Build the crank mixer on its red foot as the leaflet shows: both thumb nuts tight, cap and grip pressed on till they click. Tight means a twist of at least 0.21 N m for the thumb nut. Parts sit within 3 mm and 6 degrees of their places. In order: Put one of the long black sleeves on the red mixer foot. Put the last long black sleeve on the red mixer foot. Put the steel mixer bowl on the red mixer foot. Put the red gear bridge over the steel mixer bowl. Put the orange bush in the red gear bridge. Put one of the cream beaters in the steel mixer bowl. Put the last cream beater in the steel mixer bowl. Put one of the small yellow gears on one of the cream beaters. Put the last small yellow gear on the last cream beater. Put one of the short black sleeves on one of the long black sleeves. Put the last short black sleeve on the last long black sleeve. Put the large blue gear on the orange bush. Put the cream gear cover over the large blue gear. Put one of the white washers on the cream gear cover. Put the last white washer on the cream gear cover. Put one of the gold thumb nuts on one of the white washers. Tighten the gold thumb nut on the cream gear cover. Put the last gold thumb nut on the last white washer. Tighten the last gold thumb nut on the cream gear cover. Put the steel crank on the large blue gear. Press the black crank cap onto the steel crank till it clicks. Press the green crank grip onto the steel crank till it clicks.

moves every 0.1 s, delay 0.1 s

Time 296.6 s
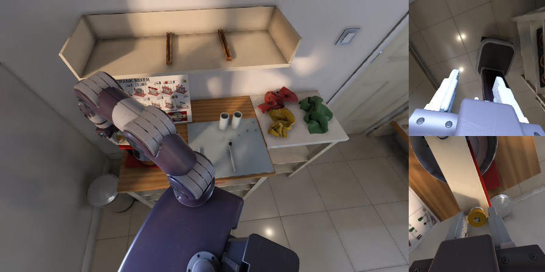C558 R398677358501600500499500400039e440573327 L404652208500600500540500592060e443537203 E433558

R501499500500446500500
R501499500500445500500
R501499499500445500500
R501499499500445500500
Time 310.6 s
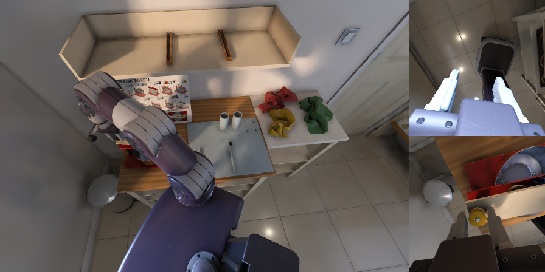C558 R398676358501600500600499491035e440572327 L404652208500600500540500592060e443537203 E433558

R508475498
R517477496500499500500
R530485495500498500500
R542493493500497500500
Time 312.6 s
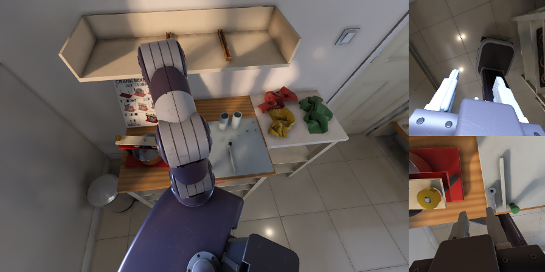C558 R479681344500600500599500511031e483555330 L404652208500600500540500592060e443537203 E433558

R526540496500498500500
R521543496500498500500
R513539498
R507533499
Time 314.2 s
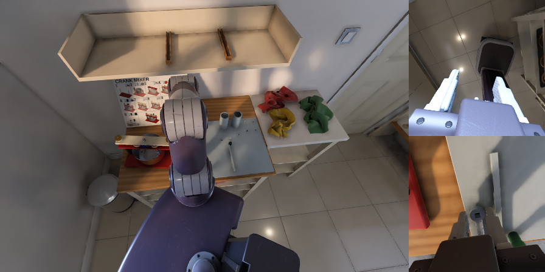C558 R488717342500600499599500513031e487590346 L404651208499600500540500592060e442536203 E433558

hold
hold
hold
R500499499500500500469
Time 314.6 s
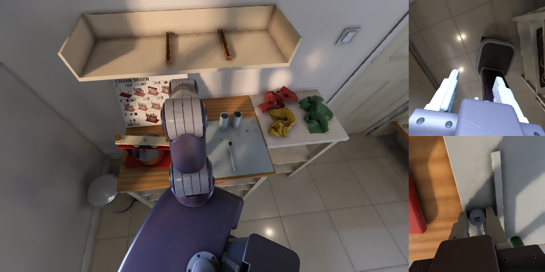C558 R488719342500600500599500513031e487592347 L404651208499600500540500592060e442536203 E433558

hold
hold
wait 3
R499488500500499500500
R497475500500498500500
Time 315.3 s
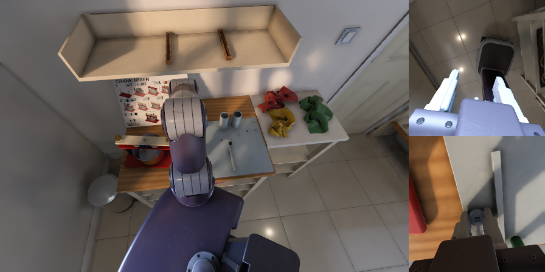C558 R488718342500600499599500513025e487590346 L404651208499600500540500592060e442536203 E433558

R491461501500494500500
R484452503500489500500
R480447504500486500500e485449482 Le501500500
R479447503499485500500e486450480 Le502500500
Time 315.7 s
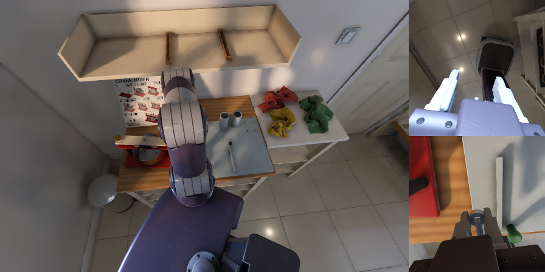C558 R483701343500600500597500524025e483571339 L404651208499600500540500592060e442536203 E433558

R478448504499485500500
R478449505499484500500
R476454505500483500500
R473462505499482500500
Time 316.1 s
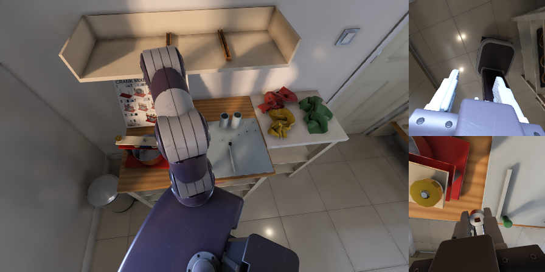C558 R474680345500600500589499545025e479553327 L404652208499600500540500592060e443537203 E433558

R471474506499481500500
R471484506499480500500
R471492506500480500500
R472497506500481501500
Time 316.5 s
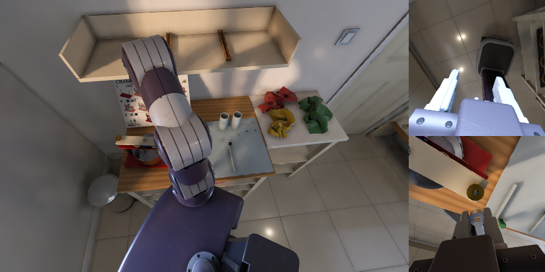C558 R462670348501600500573499568025e474549322 L404652208499600500540500592060e443537203 E433558

R472499506500481501500
R472499506500480501500
R472499506500480500500
R472499506500481500500
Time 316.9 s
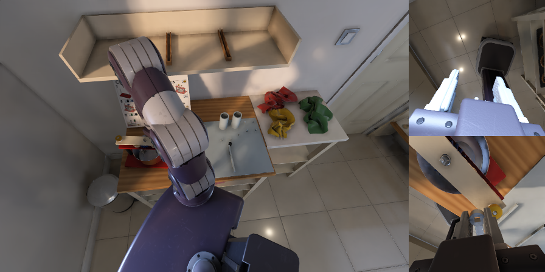C558 R450670351501600500551499586025e468551323 L404652208499600500540500592060e443537203 E433558

R472499506500481500500
R473500505500481501500
R474499505500482501500
R475499505500483500500
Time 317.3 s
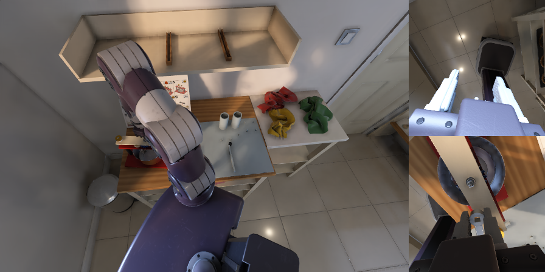C558 R438670353501600500524500597025e462554325 L404652208499600500540500592060e443537203 E433558

R479499504500485500500
R483499503500488501500
R490502502500493501500
R496504501500497500500
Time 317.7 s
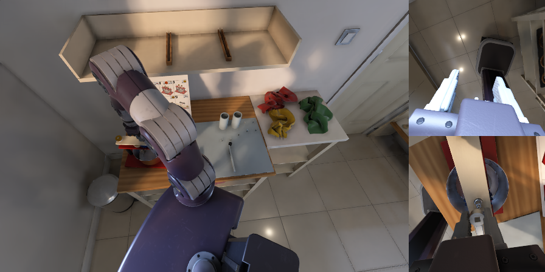C558 R430670355501600500504500600025e458557326 L404652208499600500540500592060e443537203 E433558

R499502500
hold
hold
hold
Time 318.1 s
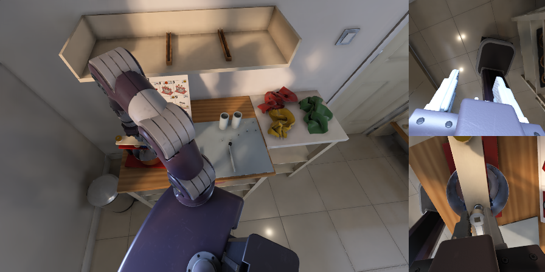C558 R429671356501600500503500600025e457558326 L404652208500600500540500592060e443537203 E433558

hold
R501500500
R502502502
R502503502
R501504501
R501504500
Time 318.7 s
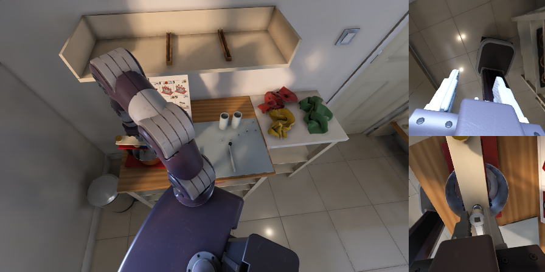C558 R429673356501600500503500600025e457559327 L404652208500600500540500592060e443537203 E433558

R501504500
R501504499
R501504499
R501504499
